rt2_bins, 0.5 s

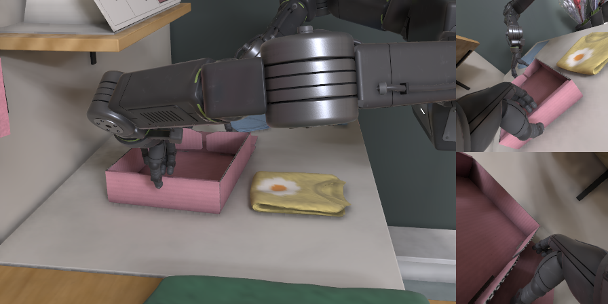R 527 -170 34, 8 0 -100, 100 -2 8, 81, tips 13 -11 103, 18 89 104, 3 90 105, -10 90 102, -24 88 85. L 548 141 71, 0 -16 -99, 9 98 -16, 28, tips 13 -19 104, 18 -60 105, 4 -60 107, -10 -60 103, -23 -62 91. Base. Camera 326 925 429, 13 -92 -37, -99 -14 -1

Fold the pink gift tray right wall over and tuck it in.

0 128 124 130 128 125 137 0 128 128 128 128 128 128 128 128 128 128 128 128 128 128 128 128 129 127 128 128 128 166 128 128 128 128 128 128 128 131 125 128 128 128 128 128 128 128 128 128
